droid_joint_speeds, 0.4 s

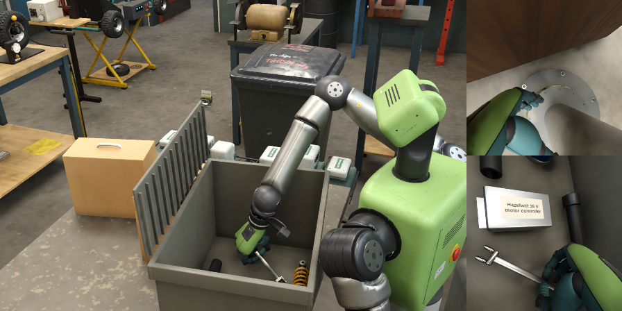R joints 122 -16 -130 99 104 -37 31, 395 115 952, 2 -47 -88, 36 83 -43, 0, tips 16 35 107, 19 55 108, 7 45 63, -11 43 56, -22 42 51. L joints -29 6 -14 65 33 -31 24, 70 98 452, -42 -62 -66, -69 -26 68, 96, tips 15 12 123, 21 -106 124, 4 -106 125, -13 -107 122, -28 -105 102. Camera -305 916 1911, 61 -61 -50, -72 -69 -3

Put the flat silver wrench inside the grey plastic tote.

[-0.04, 0.00, -0.01, -0.01, -0.06, -0.01, 0.03, 0.98, -0.002, -0.023, 0.010, -0.003, 0.019, 0.009, 0.000, 0.000, 0.000, 0.000, 0.000, 0.000, 0.000, 0.000, 0.000, 0.00, 0.00, 0.00, 0.00, 0.00, 0.00, 0.00, 0.00, 0.000, 0.000, 0.000, 0.000, 0.000, 0.000, 0.000, 0.000, 0.000, 0.000, 0.000, 0.000, 0.000, 0.000, 0.000]
